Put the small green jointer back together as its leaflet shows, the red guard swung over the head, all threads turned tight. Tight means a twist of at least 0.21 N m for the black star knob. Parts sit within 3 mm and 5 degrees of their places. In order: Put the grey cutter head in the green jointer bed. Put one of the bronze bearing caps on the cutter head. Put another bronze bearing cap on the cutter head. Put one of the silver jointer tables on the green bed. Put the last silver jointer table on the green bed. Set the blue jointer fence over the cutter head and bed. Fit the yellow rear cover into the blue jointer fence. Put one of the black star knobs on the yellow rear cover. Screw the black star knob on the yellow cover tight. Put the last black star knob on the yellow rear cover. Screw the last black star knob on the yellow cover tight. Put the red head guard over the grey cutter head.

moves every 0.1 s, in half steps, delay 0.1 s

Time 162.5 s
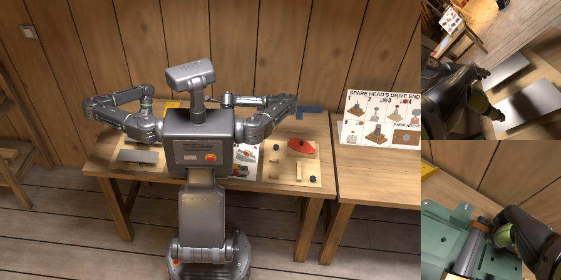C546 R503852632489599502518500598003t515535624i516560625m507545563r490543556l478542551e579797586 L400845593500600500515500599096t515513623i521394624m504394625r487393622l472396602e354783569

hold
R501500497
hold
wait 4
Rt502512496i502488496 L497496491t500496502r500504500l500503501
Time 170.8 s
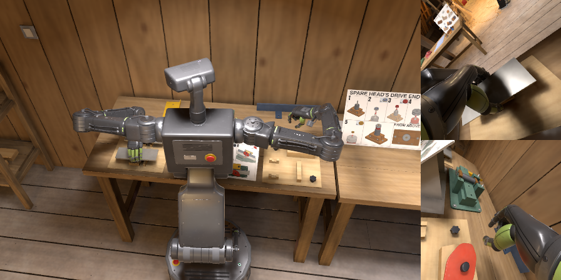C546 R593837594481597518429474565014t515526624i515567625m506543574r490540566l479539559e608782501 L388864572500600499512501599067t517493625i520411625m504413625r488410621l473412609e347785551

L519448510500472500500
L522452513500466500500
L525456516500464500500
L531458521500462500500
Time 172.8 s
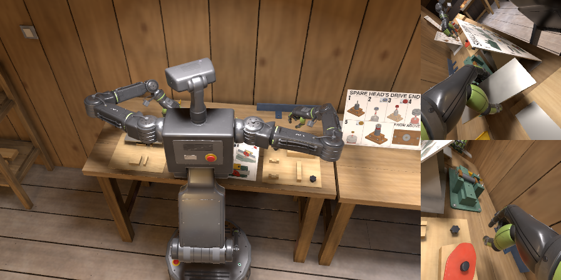C546 R593837595481597518429474565014t515526624i515567625m506543574r490540566l479539559e608782501 L438839606499600499404500529067t515493625i521411626m505413625r488409621l473411609e356781572

L551482530503464497500e518492525
L547482530502462499500e520492527
L544484528502462499500e520488527
L541486525502462499500e518486525
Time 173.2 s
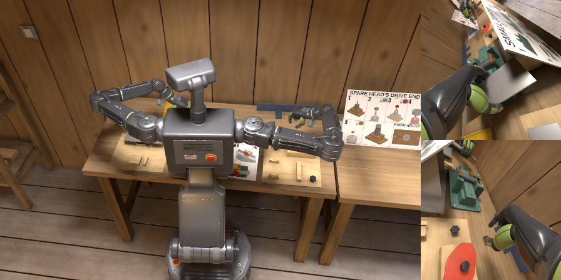C546 R593837595481597518429474565014t515526624i515567625m506543574r490540566l479539559e608782501 L449838614500600499400500500067t517493625i521411626m505413625r488410621l473413610e360781578

L538488522502462499500t499458490m500511498l499498499e519486523
L535488519504462499500t501458491l500499500e521486522
L532488518502462499500e518488521
L529490515501462497500e520492520
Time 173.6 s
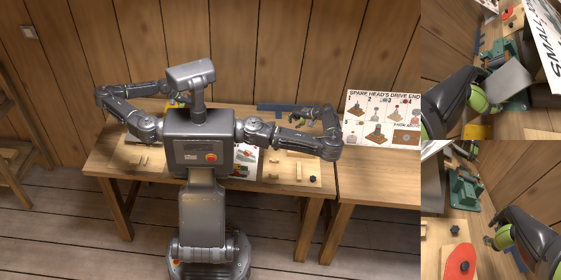C546 R593838595481597518429474565014t515526624i515567625m506543574r490540566l479539559e608782501 L458838619499600500404499472066t518493625i521411626m504413625r487410621l473412610e365778583

L526492514502462499500e520496520
L521496510502462499500e525500521
L518494508502462499500e522504520
R499496496500500500500 L515496507502462499500e523506522
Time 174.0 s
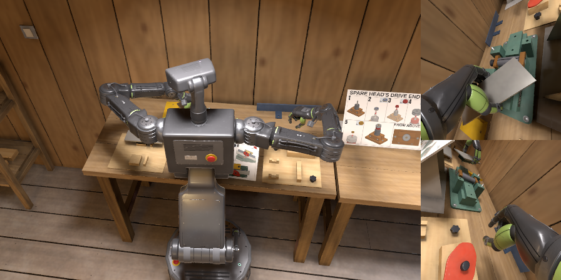C546 R593837594481597518429474565014t515526624i515567625m506543574r490540566l479539559e608782501 L464840622499600500418500442066t518493625i521410626m504413625r487410621l473411609e371779589

L513500506502462499500e522504520
L510500503499462498500
L508498499500462500500
L506500498502462499500
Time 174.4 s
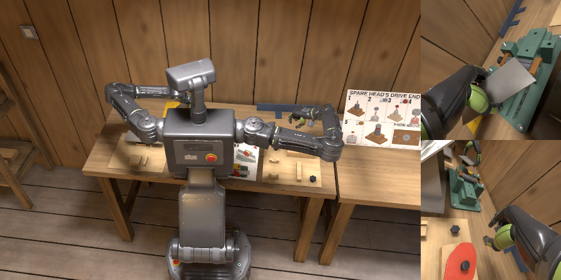C546 R593838594481597518429474565014t515526624i515567625m506543574r490540566l479539559e608782501 L466842624500600499436499423066t518493625i521410626m504413625r487410621l473411609e375781592

L504504501502462499500
L502506499500462500500
L501504497500462500500
L499504498500464500500
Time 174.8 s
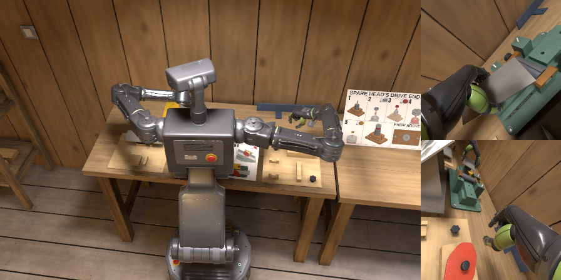C546 R593838594481597518429474565014t515526624i515567625m506543574r490540566l479539559e608782501 L468845624500600500461500408066t518493625i521410626m504413625r488410621l473411609e380785596

L499504496502466499500
L499502496503474501500
L499498496500482500500
L497492499500490500500
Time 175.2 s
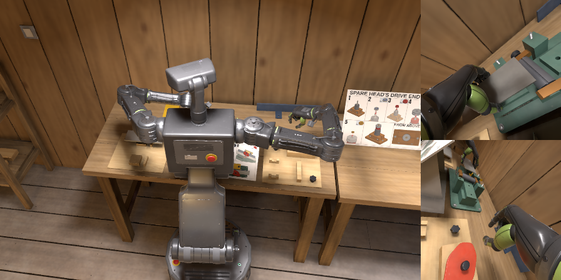C546 R593838594481597518429474565014t515526624i515567625m506543574r490540566l479539559e608782501 L468849624500600500483500401066t518493625i521410626m504413625r487410621l473411609e386789599

hold
hold
L499488496
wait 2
L499488496
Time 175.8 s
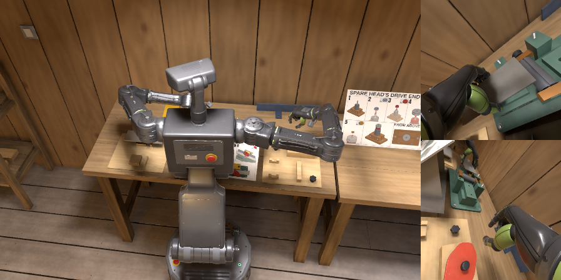C546 R593838594481597518429474565014t515526624i515567625m506543574r490540566l479539559e608782501 L468849624500600500486500401066t518493625i521410626m504413625r487410621l473411609e387790599

Lt500459491l500501500
hold
hold
L496490495499502503500l500503501
L495494493497504503500
